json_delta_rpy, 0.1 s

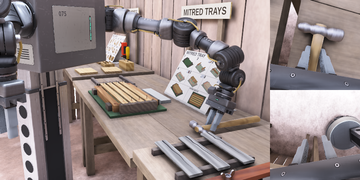R 349 -431 186, -1 0 -100, -100 6 1, 34. L 617 226 31, -22 -32 -92, -83 55 0, 23. Base. Camera 910 -727 434, -55 80 -26, 82 57 0

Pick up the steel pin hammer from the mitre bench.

{"left": {"position": {"x": 0.2, "y": -0.2, "z": 25.0}, "grip": 0.00}}
